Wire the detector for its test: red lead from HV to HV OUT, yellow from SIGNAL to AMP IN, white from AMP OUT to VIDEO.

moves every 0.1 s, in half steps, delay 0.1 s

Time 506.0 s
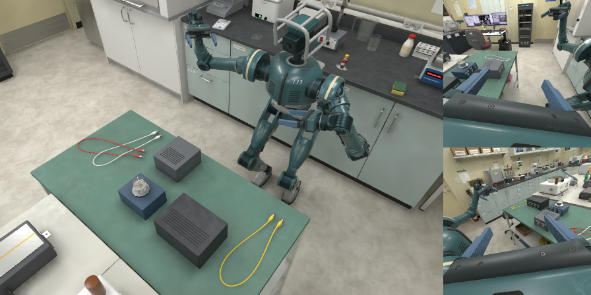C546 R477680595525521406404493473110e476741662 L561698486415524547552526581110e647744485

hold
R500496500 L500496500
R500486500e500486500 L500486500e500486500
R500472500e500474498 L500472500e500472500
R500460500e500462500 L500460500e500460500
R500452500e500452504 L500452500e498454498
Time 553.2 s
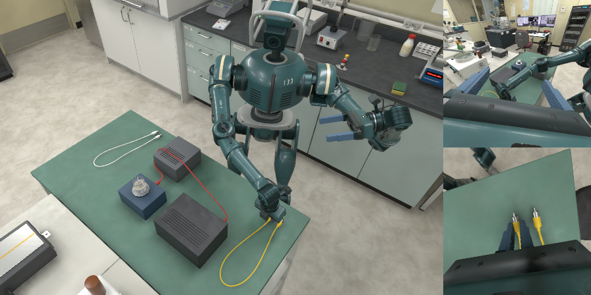C546 R546771415515597517574500432012e501706470 L576663428403524503510526596110e654708466

R488456497496506502500
R478438499493514505500
R469430508487528507500
R464432518481540508500
R451436525479552506500
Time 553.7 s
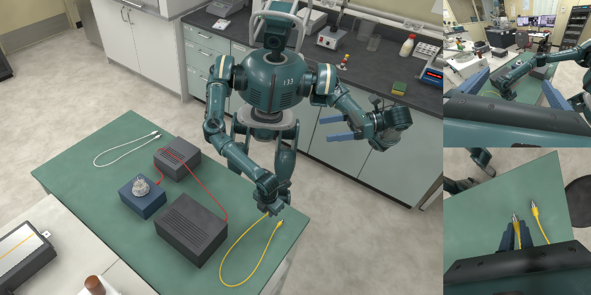C546 R542759415514599509565498424012e489700469 L577663428403524503510526596110e654708466

R434438529477562503500
R416450529478566501500
R402468525478566497500
R397484522482564496500
R393490522487562494500
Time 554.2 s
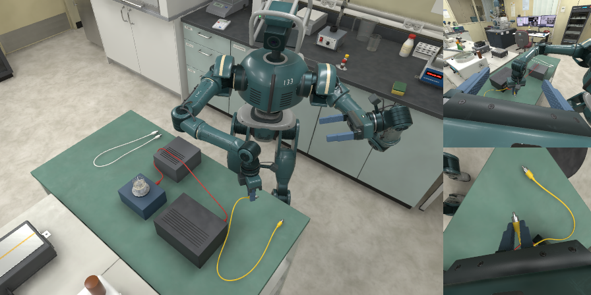C546 R522745422508598481516480403012e459692478 L576663428403524503510526596110e654708466

R393492524489560493500
R393494524491560491500
R392494526493562489500
R392494526495560489500
R390494526497560490500e448494570
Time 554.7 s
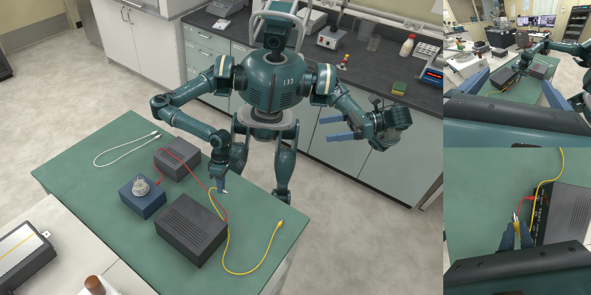C546 R494743428500595468460470413012e438693495 L576663428403524503510526596110e654708466

R392494526499560490500e456492567
R394494530501560490500e462496566
R393496534501560490500e468500565
R393498536501560490500e473498563
R397500538501558490500e477494562
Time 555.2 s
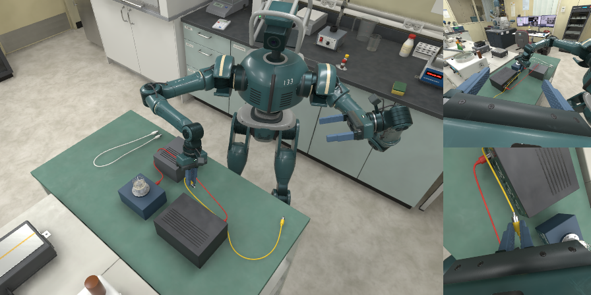C546 R464741436491595469417475450012e426692514 L576663428403524503510526596110e654708466

R398498545501560490500
R403498553499562490500
R416496567497564490500
R436492583495564489500
R455490593493564489500
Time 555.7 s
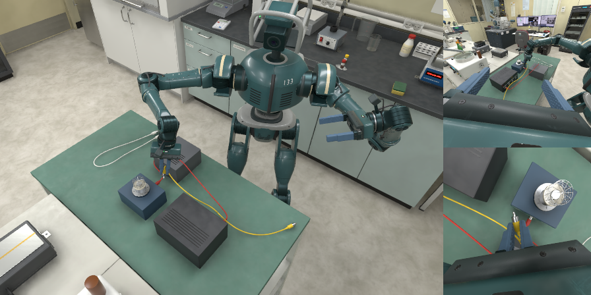C546 R438740450484596475401485504012e420691534 L576663428403524503510526596110e654708466

R471492597489562489500
R481506580487554490500
R488524551487546492500
R493532523491534495500
R495526506494520495500
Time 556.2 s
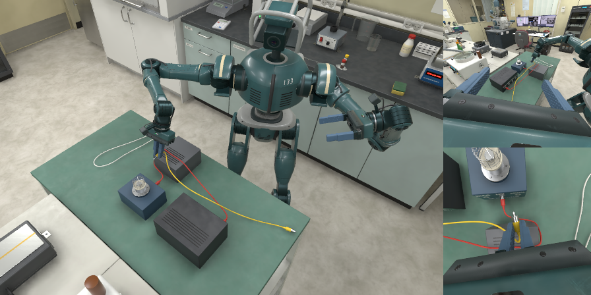C546 R430741472479594474417497555012e420689558 L576663428403524503510526596110e654708466

R498516500496510498500
R500506500
hold
R500500500
hold
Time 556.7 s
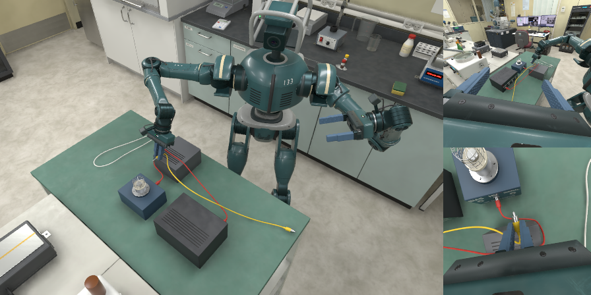C546 R430745473478594473423500563012e421689559 L576663428403524503510526596110e654708466

hold
R495502493502500498500
R488506484504500496500
R477510471509500493500
R470514460511500491500
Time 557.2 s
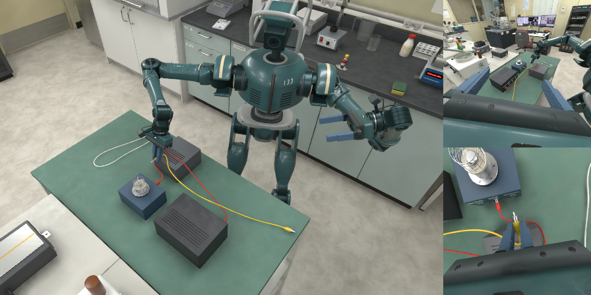C546 R428746471480595476423500563012e420689557 L576663428403524503510526596110e654708466

R474528465511500491500
R484540478507500495500
R493548489502500498500
R500550498
R500542500
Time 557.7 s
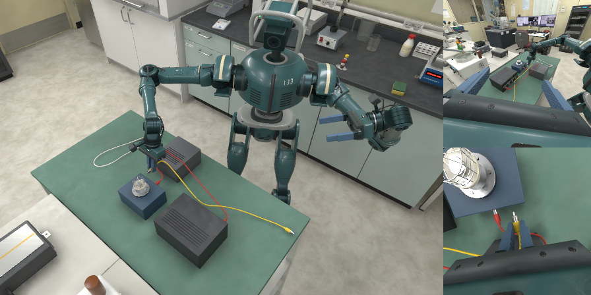C546 R423755465486597483423500563012e419692547 L576663428403524503510526596110e654708466

R498534498
R496526496
R496522496
R495512493
R495504491
